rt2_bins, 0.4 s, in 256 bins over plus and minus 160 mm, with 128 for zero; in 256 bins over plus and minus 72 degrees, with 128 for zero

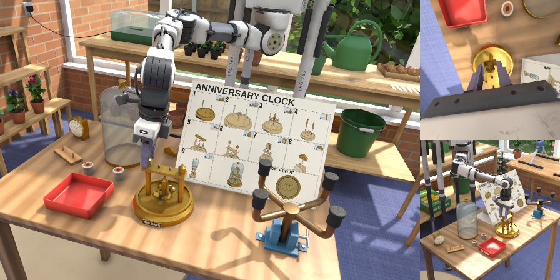R 864 -123 140, 3 -12 -99, -97 -23 0, 29. Base. Camera 1404 226 567, -82 -29 -50, -38 92 9

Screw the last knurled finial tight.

0 128 128 127 137 130 128 189 128 128 128
